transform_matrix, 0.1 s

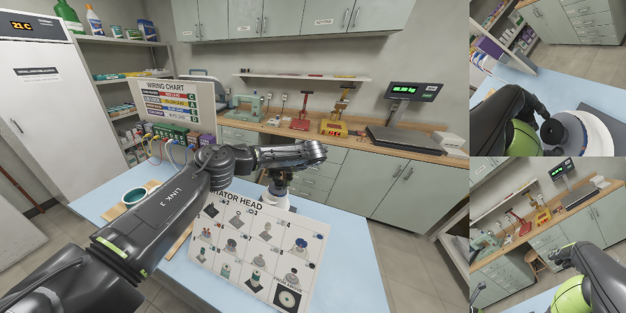R 442 -366 470, 40 83 -38, 90 -44 -4, 96, tips 15 -12 123, 21 106 124, 4 106 125, -13 107 122, -28 104 102. L 631 71 217, 0 0 -100, -54 -84 0, 28, tips 15 -17 124, 15 -76 125, 7 -44 74, -10 -40 66, -21 -39 60. Base. Camera 105 34 650, 77 35 -53, 41 -91 0
right matrix: 0.204 0.895 0.396 0.442 0.327 -0.444 0.834 -0.366 0.923 -0.041 -0.383 0.470; gripper: 0.096; thumb: 0.015 -0.012 0.123; index: 0.021 0.106 0.124; middle: 0.004 0.106 0.125; ring: -0.013 0.107 0.122; little: -0.028 0.104 0.102
left matrix: 0.844 -0.537 -0.001 0.631 -0.537 -0.844 0.005 0.071 -0.003 -0.004 -1.000 0.217; gripper: 0.028; thumb: 0.015 -0.017 0.124; index: 0.015 -0.076 0.125; middle: 0.007 -0.044 0.074; ring: -0.010 -0.040 0.066; little: -0.021 -0.039 0.060
base: 0.000 0.000 0.000

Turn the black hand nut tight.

right matrix: 0.203 0.895 0.397 0.442 0.327 -0.444 0.834 -0.366 0.923 -0.040 -0.383 0.470
left matrix: 0.843 -0.538 -0.001 0.632 -0.538 -0.843 0.005 0.069 -0.003 -0.003 -1.000 0.219; gripper: 0.022; thumb: 0.015 -0.021 0.124; index: 0.015 -0.071 0.125; middle: 0.007 -0.044 0.073
